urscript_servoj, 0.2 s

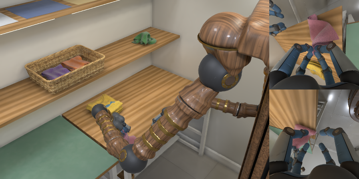R joints -35 -14 15 108 27 -68 -124, 506 -9 115, 28 49 -82, -78 61 10, 60, tips 0 -40 179, 40 0 179, 0 39 178, -40 0 179. L joints 58 38 -86 82 68 -73 -43, 647 157 140, 0 -54 -84, -48 74 -47, 8, tips 0 14 175, 13 -3 174, 1 -14 174, -14 0 174. Torso joints 580. Base. Camera -220 915 1196, 59 -59 -55, -72 -70 -3
servoj([-0.6033, -0.2383, 0.2696, 1.8863, 0.4703, -1.1954, -2.1650]) # right
rq_move(177) # right
set_thumb([0.000, -0.040, 0.179]) # right
set_index([0.040, 0.000, 0.179]) # right
set_middle([0.000, 0.039, 0.178]) # right
set_ring([-0.040, 0.000, 0.179]) # right
servoj([1.0120, 0.6560, -1.5087, 1.4253, 1.1921, -1.2819, -0.7559]) # left
rq_move(244) # left
set_thumb([0.000, 0.014, 0.175]) # left
set_index([0.013, -0.003, 0.174]) # left
set_middle([0.001, -0.014, 0.174]) # left
set_ring([-0.014, 0.000, 0.174]) # left
set_torso([0.580])
set_base([0.000, 0.000, 0.0000])

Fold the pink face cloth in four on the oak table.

servoj([-0.6033, -0.2385, 0.2696, 1.8856, 0.4705, -1.1946, -2.1654]) # right
set_ring([-0.039, 0.000, 0.179]) # right
servoj([1.0106, 0.6260, -1.4957, 1.4111, 1.2149, -1.2656, -0.7373]) # left
rq_move(255) # left
set_thumb([0.000, -0.010, 0.159]) # left
set_index([-0.020, 0.000, 0.148]) # left
set_middle([0.000, 0.019, 0.148]) # left
set_ring([0.020, 0.000, 0.148]) # left
set_base([0.000, 0.000, 0.0001])
